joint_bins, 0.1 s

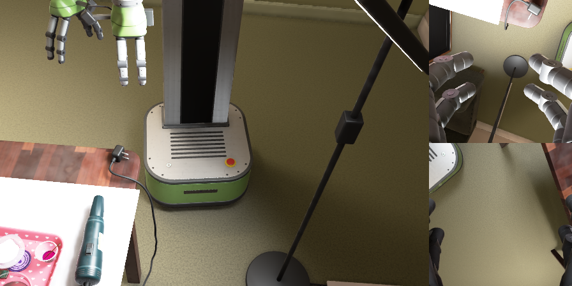R joints 55 -47 52 109 137 140 111, 256 -370 950, 19 4 -98, 81 -58 13, 126, tips 18 -74 147, 18 74 147, -18 74 147, -18 -74 147. L joints -50 38 15 68 46 -145 105, 493 -212 1063, 25 1 -97, -97 -5 -25, 55, tips 18 36 147, 18 -35 147, -18 -35 147, -18 35 147. Torso joints 801. Camera 1229 -159 1712, -63 12 -77, 10 99 7

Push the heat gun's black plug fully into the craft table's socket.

128 128 128 128 128 128 128 255 128 128 128 128 128 128 128 128 128 128 128 128 122 133 123 124 120 134 115 113 128 128 128 128 128 128 128 128 128 128 128 128 128
